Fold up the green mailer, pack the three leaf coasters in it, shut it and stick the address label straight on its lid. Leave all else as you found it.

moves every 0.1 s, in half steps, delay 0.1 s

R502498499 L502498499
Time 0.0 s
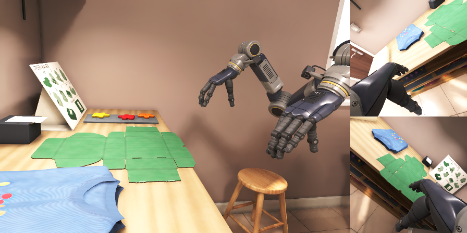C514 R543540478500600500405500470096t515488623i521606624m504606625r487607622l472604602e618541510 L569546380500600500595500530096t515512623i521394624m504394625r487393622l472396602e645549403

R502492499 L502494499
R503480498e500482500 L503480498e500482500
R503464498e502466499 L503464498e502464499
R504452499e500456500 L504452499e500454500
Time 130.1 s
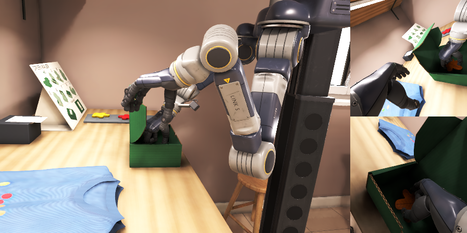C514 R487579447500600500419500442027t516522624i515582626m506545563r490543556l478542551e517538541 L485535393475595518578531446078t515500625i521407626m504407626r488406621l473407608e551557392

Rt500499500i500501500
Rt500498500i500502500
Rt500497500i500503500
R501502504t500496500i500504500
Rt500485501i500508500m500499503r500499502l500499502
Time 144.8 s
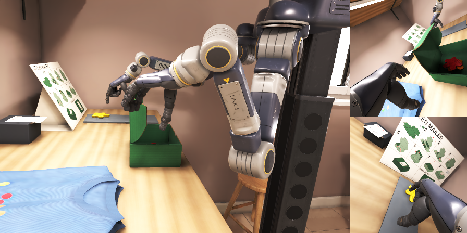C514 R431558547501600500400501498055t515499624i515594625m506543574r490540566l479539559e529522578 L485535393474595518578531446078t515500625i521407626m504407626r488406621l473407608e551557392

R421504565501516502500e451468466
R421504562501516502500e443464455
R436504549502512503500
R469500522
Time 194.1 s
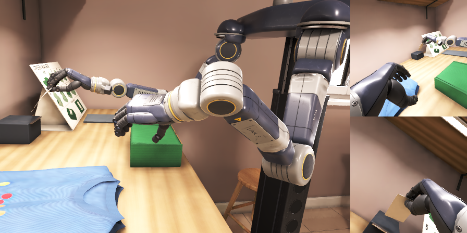C514 R390535471419550470453413483000t514545622i520553625m503554625r489546619l472551610e513552522 L483542383481581555592534482054t515488625i521418626m504419626r487419622l472417609e569554382

B472515485
B462520479
B458521478
B462519480
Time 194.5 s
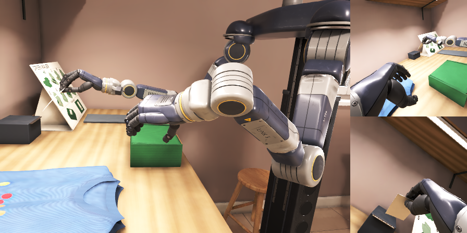C514 R406535479417550474452413485000t514545622i520553625m503554625r489546619l472551610e534552524 L494542387483581556591534477054t515488625i521418626m504419626r487419622l472417609e582555382

B474514486
B488507493
B490502494
B479501489
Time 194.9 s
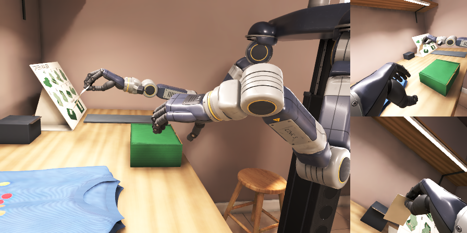C514 R418534484416550477452413487000t514545622i520553625m503554625r489546619l472551610e543552525 L503542389485581556590535474054t515488625i521418626m504419626r487419622l472417609e587554381

B464503481
Rt505528485i498475487 B455504477
B454504478
B463503482
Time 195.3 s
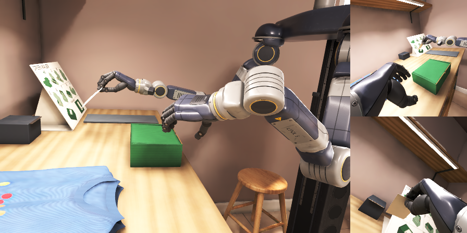C514 R436535500415550482451413490000t514544622i521552625m503554625r489546619l472551610e567552533 L515542400489581557588534469054t515488625i521418626m504419626r487419622l472417609e601555387

B480502489
hold
hold
hold
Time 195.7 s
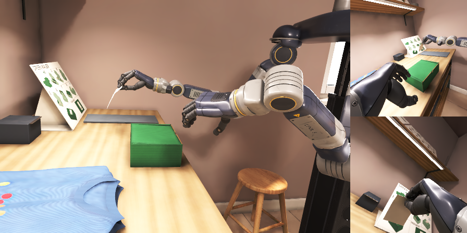C514 R444535506415550485451413491000t515544623i522552625m503554625r489546619l472551610e573552535 L520542404490581557588534466054t515488625i521418626m504419626r487419622l472417609e604554388

hold
hold
hold
hold
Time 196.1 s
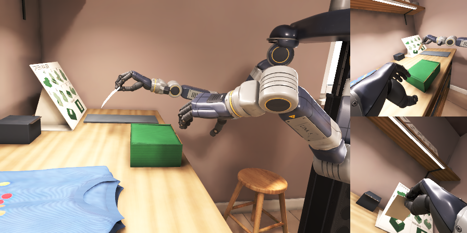C514 R444535506415550485451413491000t515544623i522552625m503554625r489546619l472551610e573552535 L520542404490581557588534466054t515488625i521418626m504419626r487419622l472417609e604554388

hold
hold
hold
R505494496
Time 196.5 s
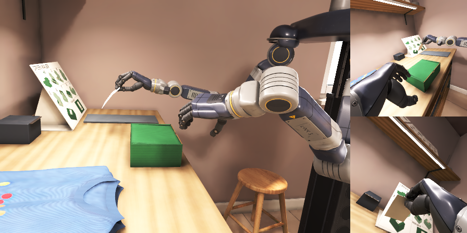C514 R443535506415550485451413491000t515544623i522552625m503554625r489546619l472551610e572552535 L519542404490581557588534466054t515488625i521418626m504419626r487419622l472417609e604554388

R509486479499494506500
R518468447501486514500
R531448421499482523500
R544436404496478528500e497498500
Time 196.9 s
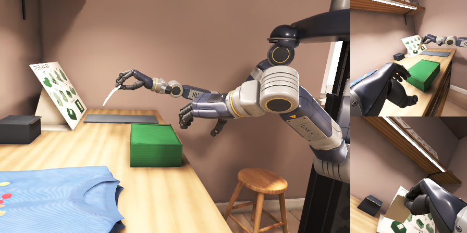C514 R445532500413546480456411489000t515544623i522552625m503554625r489546619l472551610e572552536 L519542404490581557588534466054t515488625i521418626m504419626r487419622l472417609e604554388

R554434401494478529500e495496506
R555440416493484527500e495496506
R550454432491488521500e495496504
R534470455491492514500e495494504
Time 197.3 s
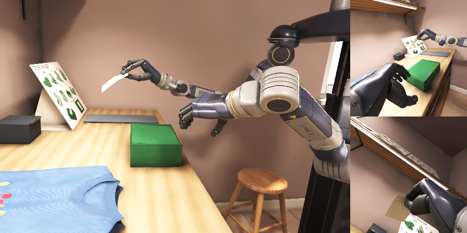C514 R456516477410524465479403488000t515544623i522552625m503554625r489546619l472551610e572552536 L519542404490581557588534466054t515488625i521418626m504419626r487419622l472417609e604555388

R519484479e495494504
R508492494e495496504
Re495498504
hold
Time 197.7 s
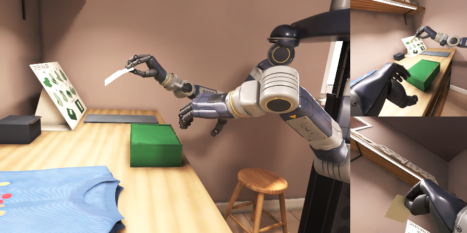C514 R460513472409519462484402491000t515544623i522552625m503554625r489546619l472551610e572552536 L519542404490581557588534466054t515488625i521418626m504419626r487419622l472417609e604554388

hold
Rt504527486
R506496495498498501500
R512490489
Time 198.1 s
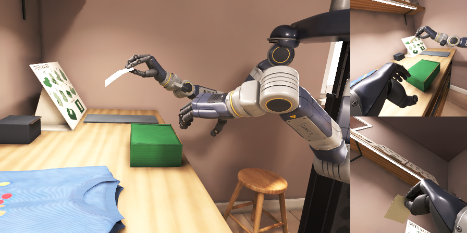C514 R460513472410519461484402491000t515544623i522552625m503554625r489546619l472551610e572552536 L519542404490581557588534466054t515488625i521418626m504419626r487419622l472417609e604555388

R519484482497498500500e500502493
R527480476496496501500e501502494
R530480473496496501500e503502493
R530482473494498499500e501502494
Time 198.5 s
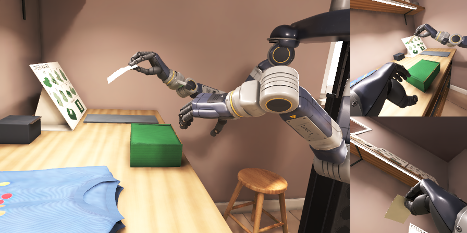C514 R465509467411517458484401493000t514544623i522552625m503554625r489546619l472551610e573553535 L519542404490581557588534466054t515488625i521418626m504419626r487419622l472417609e604554388

R532484472493500500500e498498501
R534490473493500500500e494492512
R534496475492502499500e486486522
R529506479492504499500e480480527
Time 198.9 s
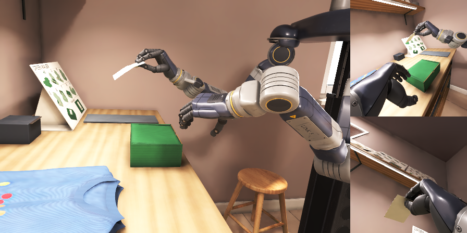C514 R472507461411515458484401499000t514544623i522552625m503554625r489546619l472551610e572551537 L519542404490581557588534466054t515488625i521418626m504419626r487419622l472417609e604554388

R525514484493506497500e479478525
R521518488494504499500e481480518
R517518490496504501500e484484512
R513516493497504500500e489488505
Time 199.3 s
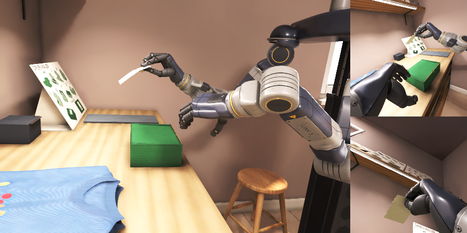C514 R476511458409514461483402504000t514544623i522552625m503554625r489546619l472551610e568547541 L519542404490581557588534466054t515488625i521418626m504419626r487419622l472417609e604554388

Ri497475486m502488494e494494502
R503502500
R503500500
hold
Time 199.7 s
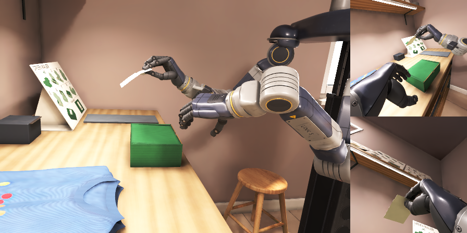C514 R477512457409514461483402505000t515544623i521552625m506554625r489546619l472551610e568547542 L519542404490581557588534466054t515488625i521418626m504419626r487419622l472417609e604554388

hold
R503500500
R508510497499502496500e499500498
R517532493501506487500e504506495
R528554487504508478500e510510493
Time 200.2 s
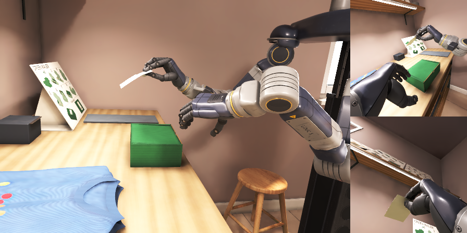C514 R478514457409516462480402505000t515544623i521552625m506554625r489546619l472551610e568547541 L519542404490581557588534466054t515488625i521418626m504419626r487419622l472417609e604554388

R536570481509508471500e514512492
R539572482510508470500e513512491
R534558485510504476500e510508493
R519532492507502485500
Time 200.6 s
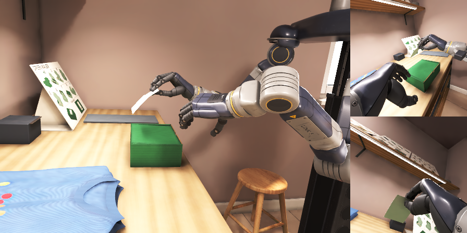C514 R485530453412537469461408502000t515544623i521552625m506554625r489546619l472551610e571550540 L519542404490581557588534466054t515488625i521418626m504419626r487419622l472417609e604554388

hold
R503500500
hold
hold
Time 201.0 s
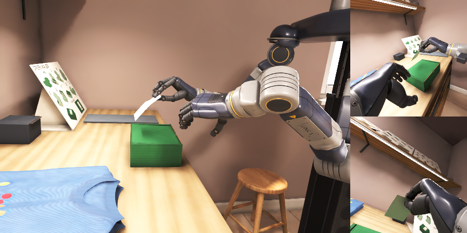C514 R487533452414541470457410500000t515544623i521552625m506554625r489546619l472551610e572551539 L519542404490581557588534466054t515488625i521418626m504419626r487419622l472417609e604554388

Rt505527486m499488493 L478502514487506499500
L453508524475512496500
L444510528470514497500
L444510528469514498500
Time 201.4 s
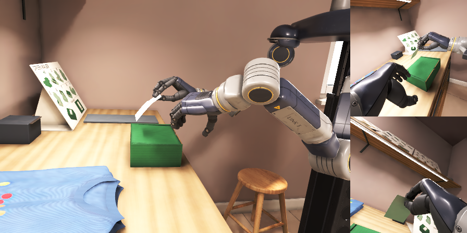C514 R487533452414541470457410500000t515543623i521552625m506554625r489546619l472551610e572551539 L511544407496589545585526455054t515488625i521418626m504419626r487419622l472417609e596549386

L447508529470514497500
R504502502 L447508529470514497500
R502524503 L447510529470514497500
R500550503 L447510529470514497500
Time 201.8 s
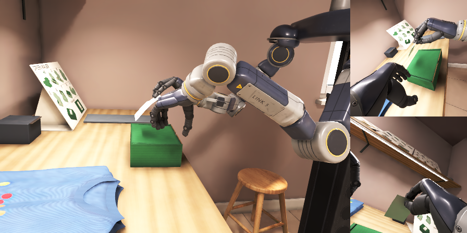C514 R487534452414541470457410500000t515543623i521552625m506554625r489546619l472551610e572551539 L500547412502596526581514443054t515488625i521418626m504419626r487419622l472417609e586542384

R501560502e511508502 L447510529470514500500
R506558501e510506503 L447510529470514500500
R517550503e517508503 L448510530470514497500
R525540504 L451510528473514497500
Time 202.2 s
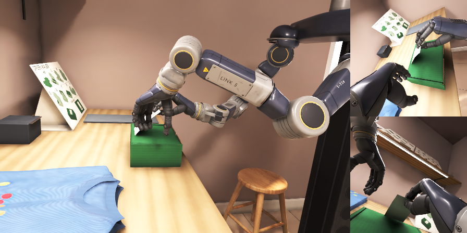C514 R487547453414541470457410500000t515543623i521552625m506554625r489546619l472551610e576553539 L488550417507600503574497433054t515488625i521418626m504419626r487419622l472417609e574530388

R518522504 L473506517483508500500
L494500505
R503500498
hold
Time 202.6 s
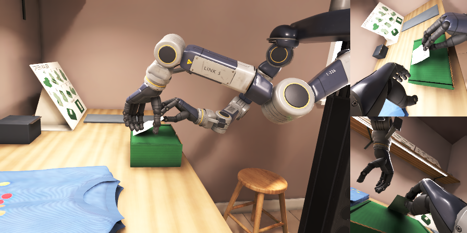C514 R490551453414541470457410500000t515543623i521552625m506554625r489546619l472551610e579554540 L482551420507599492570489430054t515488625i521418626m504419626r487419622l472417609e567521393

hold
hold
hold
R502500503
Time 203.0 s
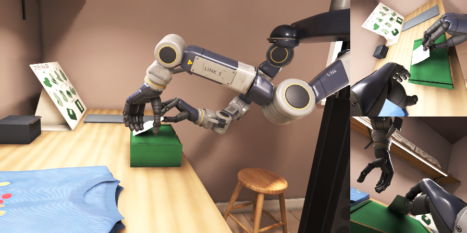C514 R490551453414541470457410500000t515543623i521552625m506554625r489546619l472551610e579554540 L482551420507599493570490430054t515488625i521418626m504419626r487419622l472417609e567521392

hold
hold
hold
R513516498 L500504534
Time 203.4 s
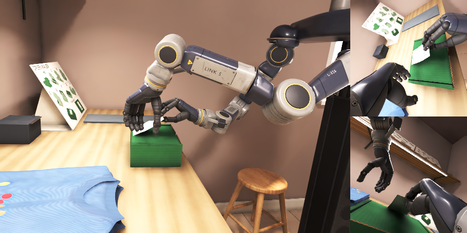C514 R490551453414541470457410500000t515543623i521552625m506554625r489546619l472551610e579554540 L483551420507599493570490430054t515488625i521418626m504419626r487419622l472417609e567521392

R524530495501502502500 L497512567
R518522497 L496514580
R507506500500502500500 L496514577
L499518567
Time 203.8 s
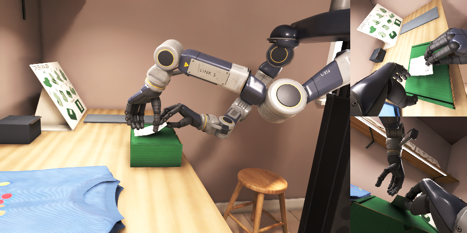C514 R493556453413541471457410500000t515543623i521552625m506554625r489546619l472551610e581556539 L481554434507599493570489430054t515488625i521418626m504419626r487419622l472417609e566522398

L504520556
L505522541
L505524524
Rt506527486 L504524509
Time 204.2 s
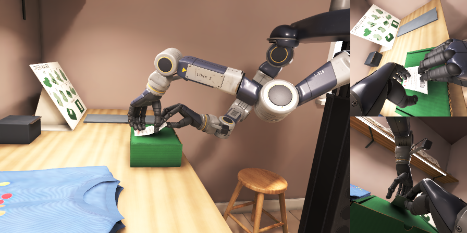C514 R493556453413541472457410500000t515543623i521552625m506554625r489546619l472551610e582556539 L482559445507599492570489430054t515488625i521418626m504419626r487419622l472417609e565524405

L504522502
L504518499i501499500
L505516496m500498500
Li501497500
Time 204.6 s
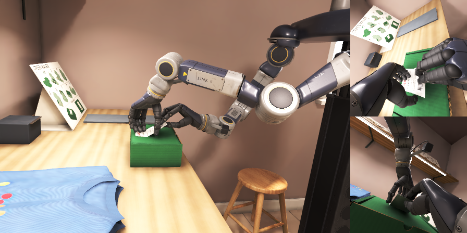C514 R493556453413541472457410500000t516543623i521552625m506553625r489546619l472551610e581556539 L481560446506600494571492430052t515488624i521421625m504421625r487419622l472417609e566525405

Lm499497501
Rt504521490i498481490m499490494 Li501496501m499496501
Rt501507497i499493497m499497498
Rt500499500i500501500m500501500r500501500l500501500 Li501495501
Rt500498500i500502500m501502500r500502500l500503500 Lm500496501
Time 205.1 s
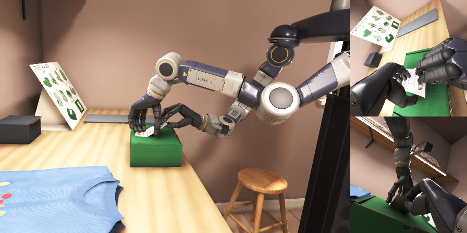C514 R493556453413541472457410500000t515543623i521552625m505554625r489546619l472551610e581556539 L481560446505600494571492430053t515488624i521421625m504420625r487419622l472417609e566525405

Rt500497500i500503500m501503500r500504500l500504500 Li501495500
Rt501496500i500504500m501504500r500505500l500505500 Li501494500
Rt501488501i500511500m499510501r500511501l500515500
Rt501486501i500510500r500510501 L506516498
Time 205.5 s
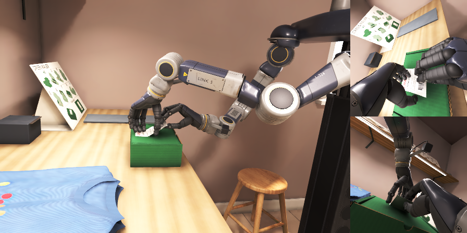C514 R493556453413541472457410500007t515537623i521558625m507560625r489553619l472559610e581556539 L481560446505600494571492430053t515488624i521420625m504419625r487419622l472417609e566525405

Rt501486501m498506500r499511502 Lm500496502
Rt501490500r499508502 Li500494501
Rt501494500r499506501
Rm499500500 Li500493501
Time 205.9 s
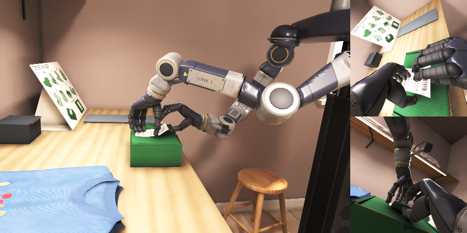C514 R493556453413541472457410500028t514522624i521565625m505566625r488565622l472568610e581556539 L481560446505600494571492430053t515488624i521420626m504419625r487419622l472417609e566525405

R500498500t502500501
Rt502502501
R500496500t502503501 Li500493500
Rt502504500
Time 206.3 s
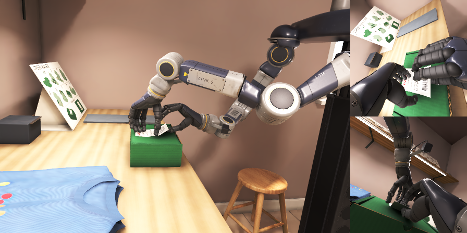C514 R493555453413541472457410500028t514522625i521565625m504566625r487566621l472568610e581556539 L481560446505600494571492430054t515488624i521420626m504419625r487419622l472417609e566525405

R500496500t502504500 Li500492499
Rt502504500
R502498499
R508496501
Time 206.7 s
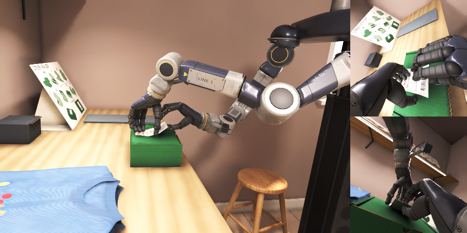C514 R493555453413541472457410500023t515527625i521565625m504566625r487566621l472568610e581556539 L481560446505600494571492430055t515488624i521416625m504419625r487419622l472417609e566525405

R514496502t501501500 Li500497500
R517498503e506500505 Li500498501
R518498504t499500499e507500507 Li500499501m500495502
R522500506t499500500e513504508
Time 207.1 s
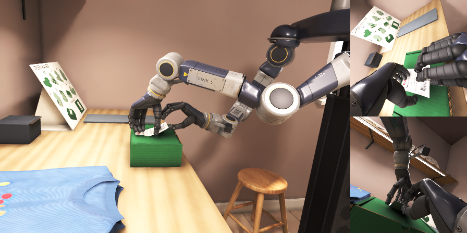C514 R497554453413541472457410500022t516528624i521565625m504566625r487566621l472568610e584556540 L481560446505600494571492430056t515488624i521415625m504419625r487419622l472417609e566525405

R526502506 Li501500500m500495501
R528500504 Li500501500
R526500506
R518500504 Li500502500
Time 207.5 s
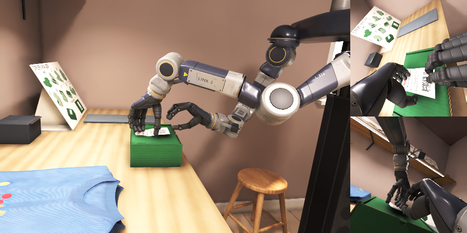C514 R503554454413541472457410500022t515528625i521565625m504566625r487566621l472568610e588557542 L481560446505600494571492430055t515488624i521416625m504419625r487419622l472417609e566525405

Lm500494501
Li500503500
Li500504500
hold
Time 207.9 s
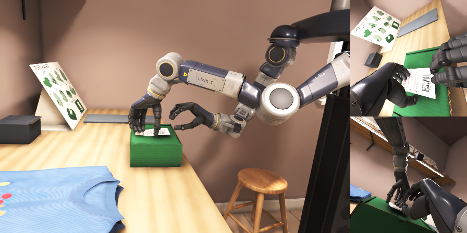C514 R503554454413541472457410500022t515528625i521565625m504566625r487566621l472568610e588557542 L481560446505600494571492430055t515488624i521416625m504419625r487419622l472417609e566525405

Li500504500
Li500505501m501493502
hold
Li500506500
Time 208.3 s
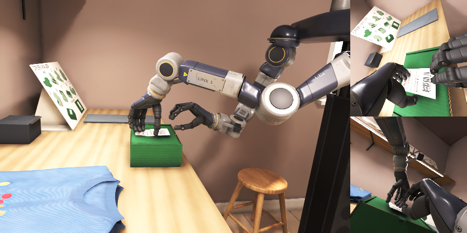C514 R503554455413541472457410500022t515528625i521565625m504566625r487566621l472568610e588557542 L481560446505600494571492430055t515488624i521416626m504419625r487419622l472417609e566525405

Lm500493501
hold
hold
R534506505 Li501501500
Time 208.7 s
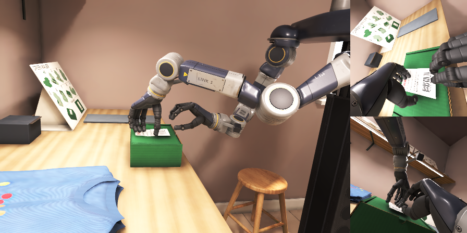C514 R503554454413541472457410500022t515528625i521565625m504566625r487566621l472568610e588557542 L481560446505600494571492430053t515488624i521421625m504418625r487419622l472417609e566525405

R561514510e516496523
R548534505 Li501500500
R520558498 L503514498
R505568494 L498498501i500499500
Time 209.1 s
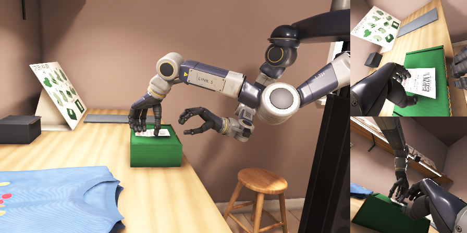C514 R513560456413541472457410500022t515528625i521565625m504566625r487566621l472568610e591557545 L481560446505600494571492430053t515488624i522421625m504418625r487419622l472417609e566525405

R500564493 L495486506
R490546493 L491494511i499498500m499495502
R484524495 L497508512i499498500m500503500
R490508497 L514510509m500505499
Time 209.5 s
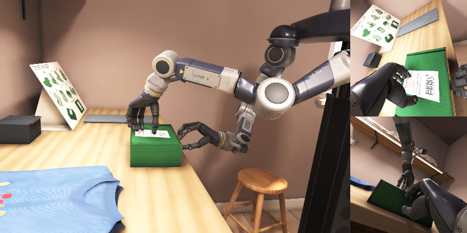C514 R510572454413541472457410500022t515528625i521565625m504565625r487566621l472568610e591559541 L479560448507600493571490430056t515488624i521420625m503415626r487419622l472417609e564522408

R497502500 L532508507i500499500m501503499e514522485
Ri500501500m500501501 L540508503m501503499
L541506505
Rm500502501 L541504505
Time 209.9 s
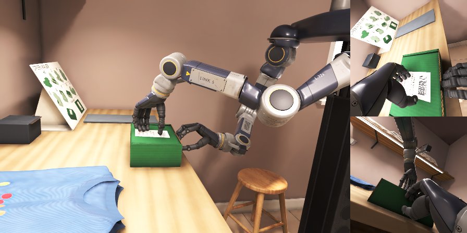C514 R510573454413541472457410500022t515528625i521565625m504565625r487566621l472568610e591559540 L486560450506600493571491430054t515488624i521418625m504419625r487419622l472417609e568528404

L541504505
L540504503
Ri500501501 L541504505m500499501
Rm500503502 L539504506
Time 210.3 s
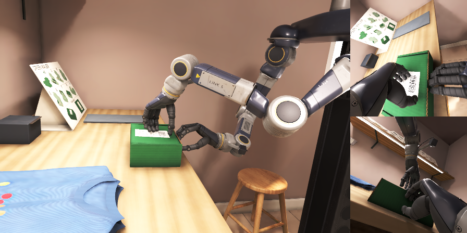C514 R510573454413541472457410500022t515528625i521565625m504565625r487566621l472568610e591559540 L494561451506600493571490430054t515488624i521418625m504419625r487419622l472417609e571533402

L535502504m499499501
L518488497
Ri500501500 L492474486
L462478471
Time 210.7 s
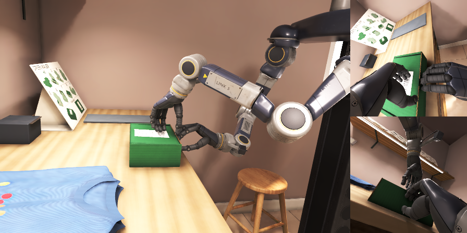C514 R510573454413541472457410500023t515528625i521566626m504566626r487566621l472568610e591559540 L497558450507599493571490430055t515488624i521419625m504418626r487419622l472417609e573535401

Rm500502500 L444494457
Ri500499500 L435500451
L439502453
L459512468
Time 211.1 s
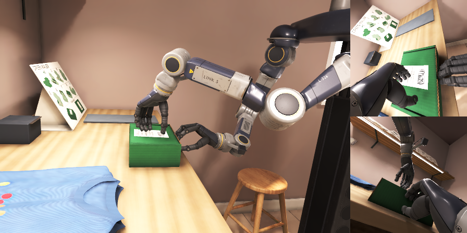C514 R510573454413541472457410500023t515528625i521566626m504566626r487566621l472568610e591559540 L485558442508599493570489430055t515488624i521419625m504418626r487419622l472417609e568528401

Rm500501500 L485520483
L512514496
L531506502
Rm500499500 L541506505m501500500
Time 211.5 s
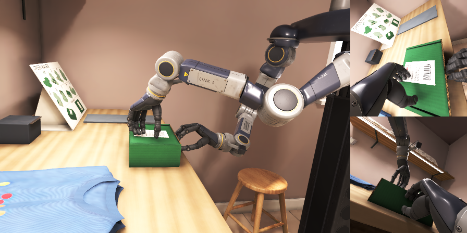C514 R510573454413541472457410500023t515528625i521565626m504567626r487566621l472568610e591559540 L484560439507600493570490430055t515488624i521419625m503418625r487419622l472417609e568527401

L542506507
L542506507m501501500e518524484
L542504507
L542504507
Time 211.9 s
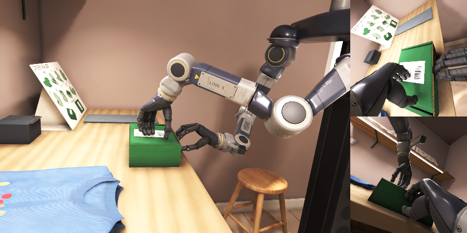C514 R510573454413541472457410500023t515528625i521565626m504566626r487566621l472568610e591559540 L491561440506600493571491430054t515488624i521419625m504419625r487419622l472417609e572532398

L542504507
L542504507
L539504506m500499500
L527504503
